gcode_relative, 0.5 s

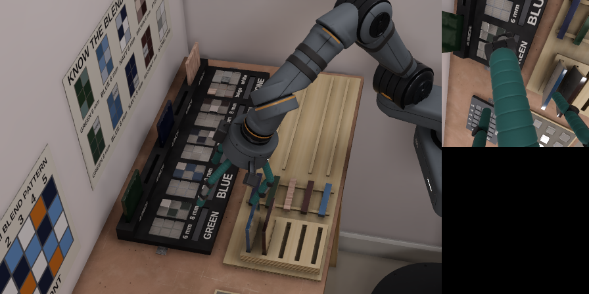R 608 113 163, 38 -11 -92, -67 -71 -19, 128. Base. Camera 562 1156 1309, 3 -71 -70, -100 2 -6

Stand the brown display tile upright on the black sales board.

G91 G1 X-97.6 Y34.2 Z-21.0
